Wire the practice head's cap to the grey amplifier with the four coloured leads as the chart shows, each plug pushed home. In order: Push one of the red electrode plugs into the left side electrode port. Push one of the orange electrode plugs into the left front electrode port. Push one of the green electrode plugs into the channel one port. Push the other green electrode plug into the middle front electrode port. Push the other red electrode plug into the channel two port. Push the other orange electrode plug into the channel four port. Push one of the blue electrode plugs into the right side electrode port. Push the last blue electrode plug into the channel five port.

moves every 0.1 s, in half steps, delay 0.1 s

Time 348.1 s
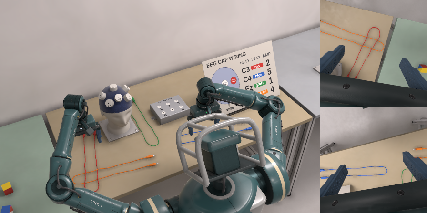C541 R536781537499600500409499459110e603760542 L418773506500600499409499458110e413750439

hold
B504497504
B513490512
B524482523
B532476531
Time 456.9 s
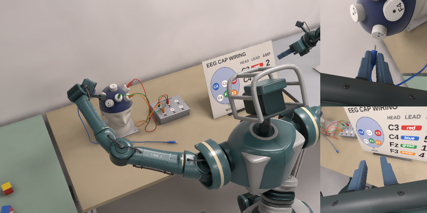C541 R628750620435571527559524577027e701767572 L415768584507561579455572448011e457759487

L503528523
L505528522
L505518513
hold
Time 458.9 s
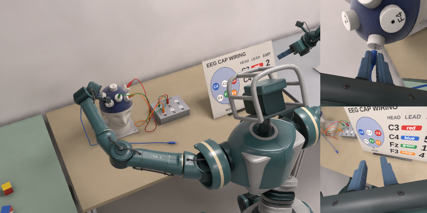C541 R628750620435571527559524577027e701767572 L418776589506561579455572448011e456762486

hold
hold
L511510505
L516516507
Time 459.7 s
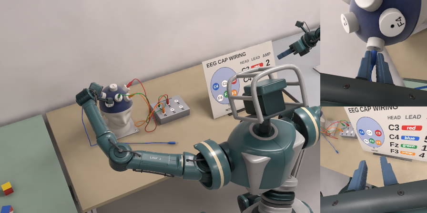C541 R628749620435571528559524577027e700767573 L420777590504559580455573448011e456763484

hold
hold
hold
L509508504
L504504502
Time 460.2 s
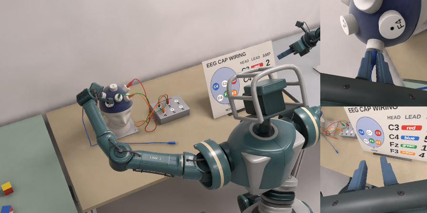C541 R628750620435571528559524577027e701767572 L420777590504560580455573448011e456764484

L500502500
L499500497
hold
hold
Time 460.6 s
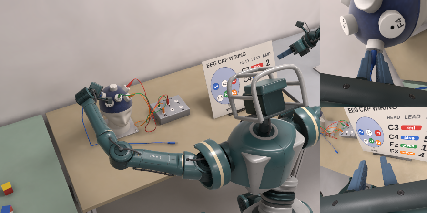C541 R628750620435571528559525577027e701767572 L420777590507561579455572448011e456763486

L499500497499500502516
hold
L499498497500500500500
hold
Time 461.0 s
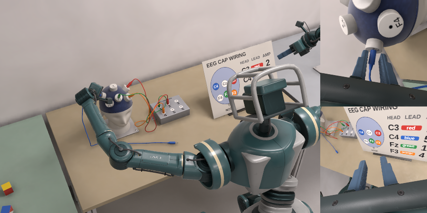C541 R628750620435571527559524577027e701767572 L420778589506561579454572448027e456763485

hold
hold
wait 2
L498472464500500500506
L495444428
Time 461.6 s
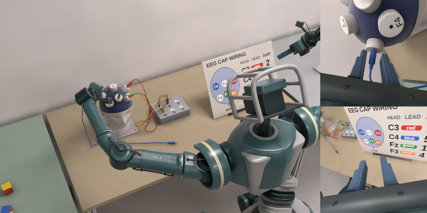C541 R628750620435571527559524577027e701767572 L420777589507561579454572448027e456763485

L492428406499498497500
L496436411494498493500
L522470422487496485500e503490455
L551512435480492476500e502502451
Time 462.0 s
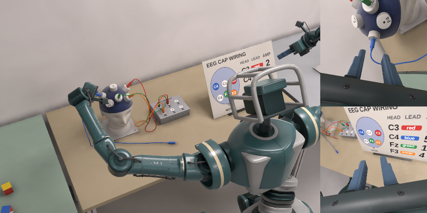C541 R628750620435571527559525577027e701767572 L419763571507563578458572445033e456761475

L571550459476490471500e504514456
L579576481476490471500e503522464
L583586491476490471500e502520470
L582584488476488472500
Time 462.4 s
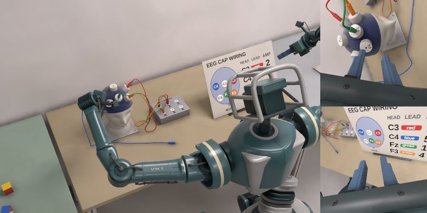C541 R628749620435571527559524577027e701767572 L437777563516574566479568429033e457764464

L584584485474488471500
L583582480474490471500
L585576477474492471500
L586572475474492471500
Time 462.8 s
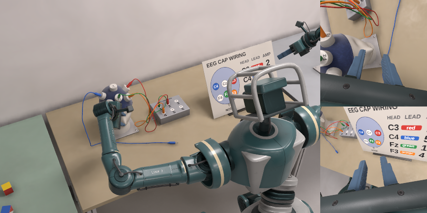C541 R628750620435571527559525577027e701767572 L452792559526580555496557418033e458767460

L591566488474492471500
L594560505473492473500
L596556521473494473500
L597552533473494473500e489494559
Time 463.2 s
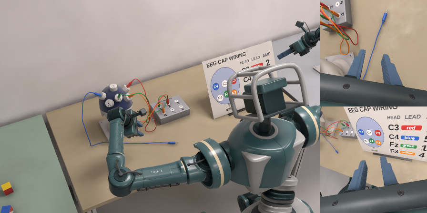C541 R628750620435571527559524577027e701767572 L472806558540582540512539409033e458769460

L595548538472494474500e490490572
L592544544472496474500e492492582
L588552544471498476500e496498592
L575558538472498479500
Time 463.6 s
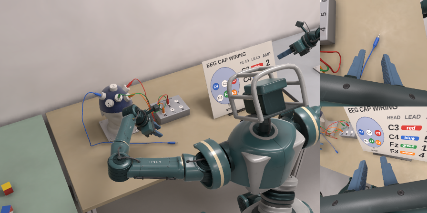C541 R628750620435571528559524577027e701767572 L492816566554580525521516404033e455767475

L547564523479498484500
L520562509487498490500
L504540502494500495500
L500514500499500497500
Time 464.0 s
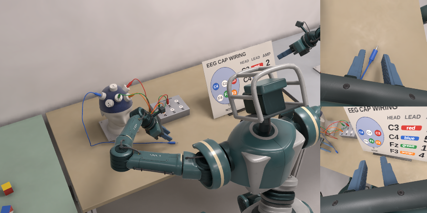C541 R628750620435571528559524577027e701767572 L500829570562577515523500403033e456771489

hold
hold
L512522499
L524542500
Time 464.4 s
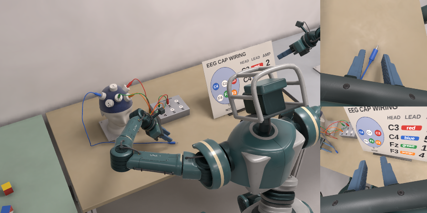C541 R628750620435571527559524577027e701767572 L500830571563577515523500403033e456772490

L520540500499498502500
L506526501
L500512500
hold
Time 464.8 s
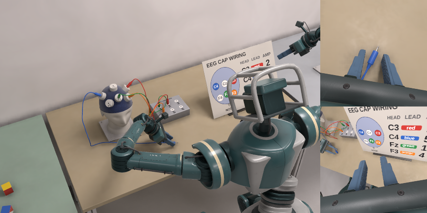C541 R628750620435571527559524577027e701767572 L504837570562577515524500403033e456774491

L500500500
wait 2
L502504501
L502508501
L502510501
L501508498
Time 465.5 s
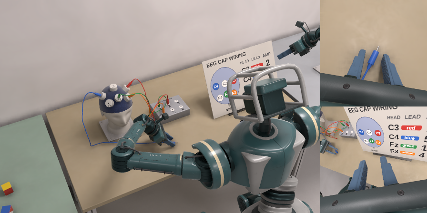C541 R628750620435571527559524577027e701767572 L504838570562577515524500403033e456774492

L500500500
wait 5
L501502498
L501502498500500500467
hold
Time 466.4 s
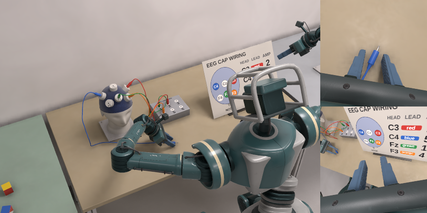C541 R628750620435571527559524577027e701767572 L504838570562577515524500403033e456775492

L500502500
hold
hold
hold
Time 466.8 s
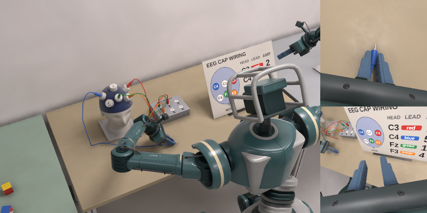C541 R628750620435571527559524577027e701767572 L504838570562577515523500403011e456775492

hold
hold
L502462501503500503500
L501426503504502511500
L503420512507504523500
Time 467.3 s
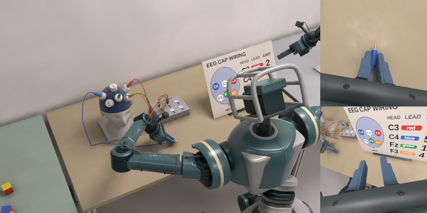C541 R628750620435571527559524577027e701767572 L504833570560578516523501403011e456774491

L507440523506508531500
L511452534507510534500
L511454538506510536500
L511458538506512536500e522446554
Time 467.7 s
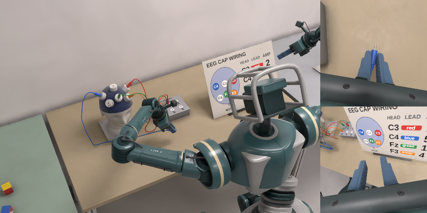C541 R628750620435571528559524577027e701767572 L505821576543589517516511402011e457765495

L512460541506512536500e526448555
L512462541506514536500e528454554
L511464540507514534500e533456554
L511468544507516534500
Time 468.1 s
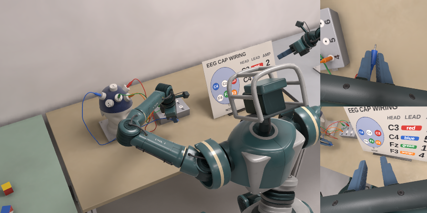C541 R628750620435571528559524577027e701767572 L508811585517597518501518402011e464752509

L509476548505516533500
L504490550504516535500
L498498549506516536500
L496494549507518534500
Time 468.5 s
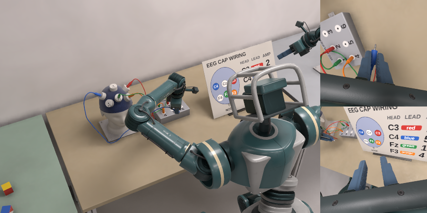C541 R628750620435571528559524577027e701767572 L509808594498598520486519403011e470747518

L496482549507518534500
L495474546507516534500
L494468543507516534500
L495468541507516534500
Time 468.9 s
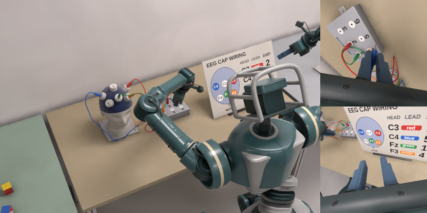C541 R628750620435571528559524577027e701767572 L508804605477594526470518407011e479743527

L494468543507516534500
L495474546506514536500
L495484546506514536500
L495510535506512536500
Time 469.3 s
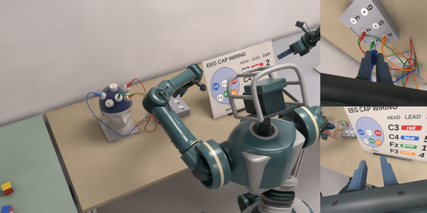C541 R628750620435571528559524577027e701767572 L506798614457584533455512411011e488739533

L496536523509512535500
L500552511508510536500
L501556503505508533500
L502562501503506523500e528520526
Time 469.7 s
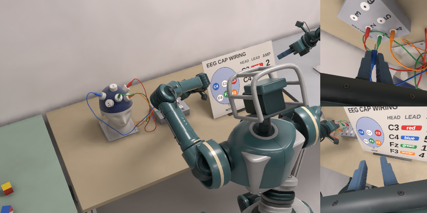C541 R628750620435571528559524577027e701767572 L506806618440569541446504416011e495740539

L500560500
L500540500
hold
hold
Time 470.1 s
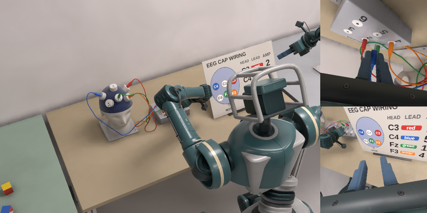C541 R628750620435571527559524577027e701767572 L506816618436564543444500417011e499744544

hold
L491510505
L483520510
L485524509
L494518504
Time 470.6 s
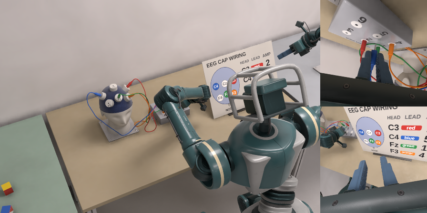C541 R628750620435571527559524577027e701767572 L504818620436564543444500417011e498747544

L497510501
hold
hold
hold
